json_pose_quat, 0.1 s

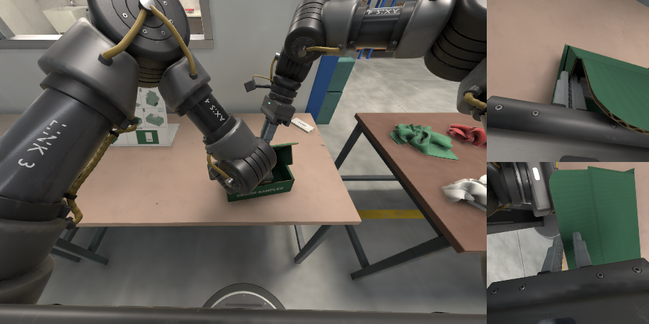R 510 -52 270, -31 28 -91, 94 20 -26, 18. L 512 62 162, 70 15 -70, 24 -97 3, 2. Base. Head 1 48. Camera 128 1 607, 67 1 -74, 2 -100 0
{"right": {"position": [0.510, -0.052, 0.270], "rotation": [0.212, -0.632, -0.745, -0.007], "gripper": 0.018}, "left": {"position": [0.512, 0.062, 0.162], "rotation": [0.033, -0.915, -0.117, -0.385], "gripper": 0.002}, "base": [0.000, 0.000, 0.000], "head": [0.016, 0.839]}

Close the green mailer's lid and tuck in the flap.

{"right": {"position": [0.501, -0.055, 0.260], "rotation": [0.206, -0.631, -0.748, -0.019]}, "left": {"position": [0.513, 0.063, 0.161], "rotation": [0.031, -0.916, -0.119, -0.383], "gripper": 0.000}}
